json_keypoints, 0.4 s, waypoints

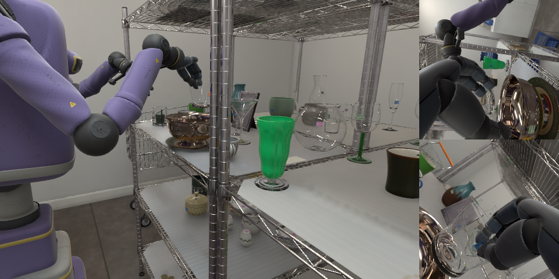R 559 -146 609, 57 8 -82, 66 54 51, 0, tips 17 33 105, 26 45 107, 7 45 107. L 455 58 575, 59 -33 -74, 18 94 -28, 54, tips 17 -5 106, 26 -75 107, 7 -75 107. Camera 166 -955 643, 47 85 -24, 88 -48 1
{"right": {"points": [490.6, -155.4, 707.1, 552.0, -151.4, 603.6, 565.3, -140.5, 613.8], "thumb": [17.1, 32.7, 104.7], "index": [26.3, 45.2, 107.0], "middle": [7.2, 45.3, 107.1]}, "left": {"points": [384.5, 97.8, 663.5, 461.7, 93.3, 564.6, 448.1, 23.2, 585.0], "thumb": [17.0, -5.5, 105.9], "index": [26.3, -75.3, 106.7], "middle": [7.2, -75.3, 106.7]}}

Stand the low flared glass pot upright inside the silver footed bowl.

{"right": {"points": [470.2, -115.7, 696.7, 531.9, -108.7, 593.6, 544.8, -97.5, 604.0], "thumb": [21.0, 59.6, 91.6], "index": [26.3, 23.7, 92.5], "middle": [7.2, 32.7, 100.4]}, "left": {"points": [386.4, 98.7, 663.7, 462.2, 93.7, 563.8, 448.8, 24.1, 584.4], "thumb": [17.1, -5.6, 105.9], "index": [26.3, -75.5, 106.8], "middle": [7.2, -75.5, 106.7]}}
